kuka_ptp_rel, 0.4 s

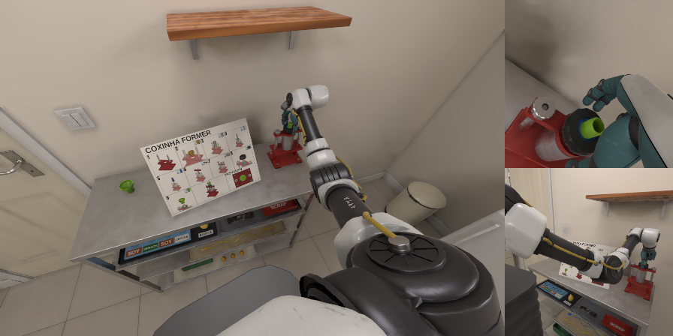R joints 44 32 66 27 -74 -4, 604 -506 204, 2 -1 -100, 99 -17 2, 71, tips 14 3 124, 26 88 126, 7 89 126, -10 42 58, -22 41 52. Torso joints 447. Base. Head -27 48. Camera 63 -41 698, 59 -30 -75, -45 -89 0

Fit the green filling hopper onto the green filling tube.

PTP_REL {A1 1.39, A2 0.34, A3 1.29, A4 -0.08, A5 -2.56, A6 0.38}
GRIP(79.5)
SET_thumb({thumb_x 0.2, thumb_y 7.3, thumb_z 1.6})
SET_index({index_x -1.1, index_y -5.6, index_z 0.2})
SET_middle({middle_x 0.0, middle_y -7.7, middle_z 0.2})
SET_ring({ring_x 0.1, ring_y -3.6, ring_z 4.5})
SET_little({little_x -0.7, little_y -0.7, little_z 2.7})
